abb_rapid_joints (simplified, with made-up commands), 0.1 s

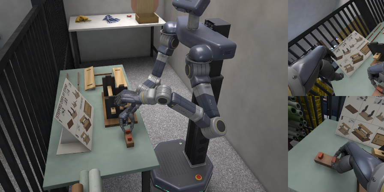R joints -24 27 -35 84 -6 -67 72, 445 187 54, 0 47 -88, 100 -1 -1, 7, tips 15 31 124, 17 61 125, 6 44 72, -10 40 64, -21 39 58. L joints 87 50 -67 118 78 -56 -17, 482 251 271, 47 -27 -84, -73 41 -54, 38, tips 15 -6 124, 15 -75 126, 6 -44 74, -9 -40 66, -21 -39 59. Torso joints 565. Base. Camera 592 1148 916, -20 -81 -55, -97 24 0
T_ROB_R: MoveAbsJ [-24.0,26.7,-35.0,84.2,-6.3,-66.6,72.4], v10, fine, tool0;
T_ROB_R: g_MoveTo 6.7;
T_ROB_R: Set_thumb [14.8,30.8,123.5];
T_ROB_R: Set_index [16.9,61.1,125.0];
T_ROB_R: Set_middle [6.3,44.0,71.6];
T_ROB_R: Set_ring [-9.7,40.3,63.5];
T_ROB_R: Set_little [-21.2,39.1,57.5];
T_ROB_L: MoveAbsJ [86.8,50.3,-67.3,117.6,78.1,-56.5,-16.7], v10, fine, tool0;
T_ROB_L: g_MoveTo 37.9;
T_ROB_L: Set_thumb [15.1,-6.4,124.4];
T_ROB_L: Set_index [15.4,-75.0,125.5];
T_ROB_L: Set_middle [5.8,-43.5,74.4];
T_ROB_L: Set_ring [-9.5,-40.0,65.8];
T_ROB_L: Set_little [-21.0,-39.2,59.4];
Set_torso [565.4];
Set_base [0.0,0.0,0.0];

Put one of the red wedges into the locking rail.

T_ROB_R: g_MoveTo 0.0;
T_ROB_R: Set_thumb [18.8,64.8,108.5];
T_ROB_R: Set_index [21.9,28.1,108.0];
T_ROB_R: Set_middle [6.3,44.0,68.6];
T_ROB_R: Set_ring [-9.7,40.3,60.5];
T_ROB_R: Set_little [-20.2,40.1,54.5];
T_ROB_L: g_MoveTo 27.5;
T_ROB_L: Set_thumb [15.1,-17.3,124.4];
T_ROB_L: Set_index [15.3,-73.1,125.7];
T_ROB_L: Set_middle [6.2,-43.2,74.7];
T_ROB_L: Set_ring [-9.6,-40.4,66.6];
T_ROB_L: Set_little [-20.8,-39.2,59.3];
